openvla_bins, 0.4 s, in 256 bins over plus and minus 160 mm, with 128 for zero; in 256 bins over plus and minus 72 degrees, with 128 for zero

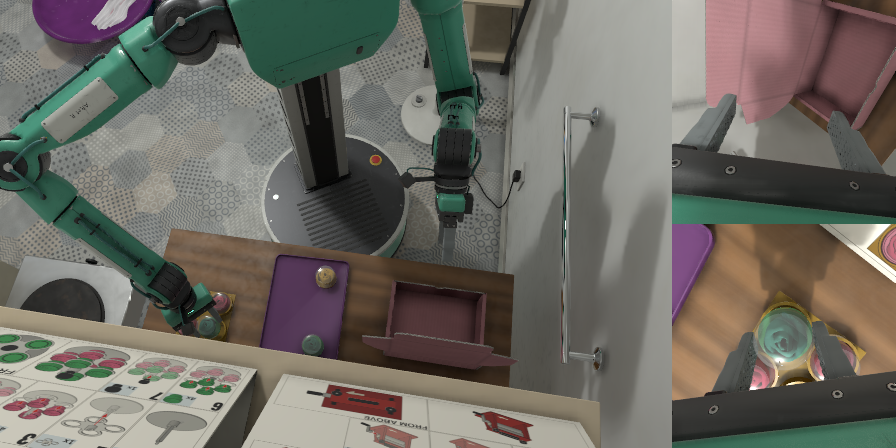R -318 248 1333, 24 58 78, -81 56 -17, 52. L 226 46 1119, -2 94 34, 10 -34 94, 86. Base. Camera 1380, -6 -38 -92

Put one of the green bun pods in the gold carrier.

128 132 136 128 128 128 106 128 128 128 128 128 128 199 128 128 128
